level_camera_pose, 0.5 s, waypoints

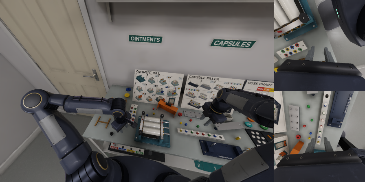R 414 534 288, 0 100 0, 8 0 -100, 31. L -83 579 263, 1 100 1, -63 1 -78, 34. Base. Camera 708, 0 69 72, 100 0 0
R603633322500600500508500400031 L479645316501600501437501422034 B500500500

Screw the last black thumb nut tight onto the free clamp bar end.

L464650318500600500525500403034
